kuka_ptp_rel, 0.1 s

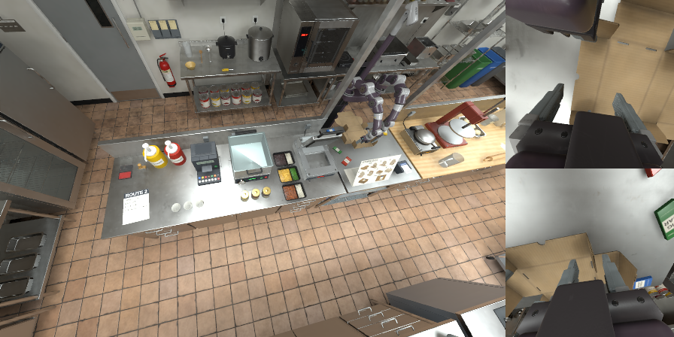R joints -8 69 17 50 0 54 9, 538 -122 103, -18 -3 -98, -1 -100 3, 46. L joints -17 55 27 63 18 33 -88, 519 6 123, 1 -18 -98, -100 1 -1, 94. Torso joints 942. Base. Camera 1306 -1551 1540, -41 14 -90, 21 98 6

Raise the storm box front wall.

R: PTP_REL {A1 0.02, A2 3.15, A3 -0.55, A4 -1.98, A5 -0.09, A6 0.08, A7 0.04}
R: GRIP(40.2)
